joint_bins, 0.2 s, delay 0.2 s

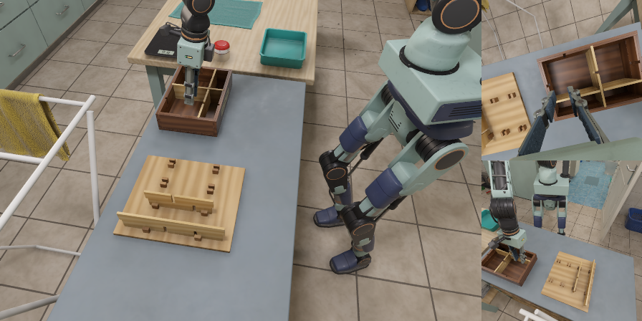R joints 28 56 34 77 -39 51 35, 658 -98 119, 13 -4 -99, -33 -94 0, 30. Torso joints 412. Base. Camera 663 674 720, -13 -64 -76, -98 17 2

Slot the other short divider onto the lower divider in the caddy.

103 126 121 133 111 117 164 55 128 128 128 128
